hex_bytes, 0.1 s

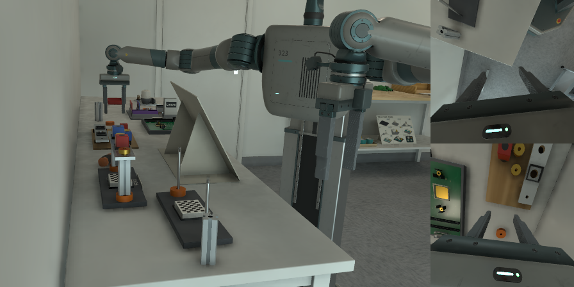R -440 340 1916, 1 100 -2, -94 0 -34, 66. L 249 230 794, 0 100 0, 70 0 71, 94. Base. Camera 427, 1 24 97, 100 -5 0

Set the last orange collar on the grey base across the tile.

70381782C8008038117CB80080080080080080043D800800800
